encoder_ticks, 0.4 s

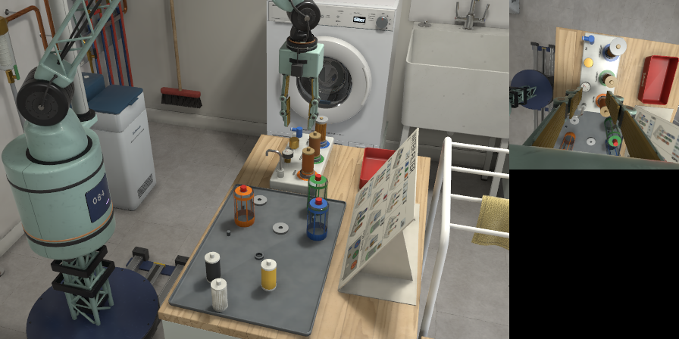R joints -24 33 104 -1 43 -65, 713 294 199, 0 -1 -100, 100 -1 0, 62. Torso joints 148. Base. Camera 1035 -1215 1035, -25 79 -55, 96 29 -2
1781,2429,3231,2038,2538,1305,62,148,0,0,2048

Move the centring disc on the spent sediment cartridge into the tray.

1727,2482,3122,2049,2586,1350,62,148,0,0,2048
